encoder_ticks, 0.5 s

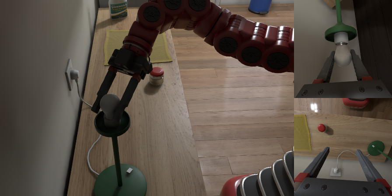R joints 51 35 -32 5 16 -38 20, 654 -170 369, 0 0 -100, 0 100 0, 80. L joints -17 22 -5 12 -64 -32 66, 774 179 352, 43 75 -50, -86 51 1, 43. Torso joints 801. Camera 710 606 785, -4 -73 -68, -100 5 0
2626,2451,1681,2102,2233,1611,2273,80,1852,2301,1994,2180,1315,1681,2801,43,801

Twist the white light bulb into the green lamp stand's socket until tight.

2619,2452,1686,2100,2234,1613,2270,80,1969,2213,1925,2304,1440,1741,2335,33,800
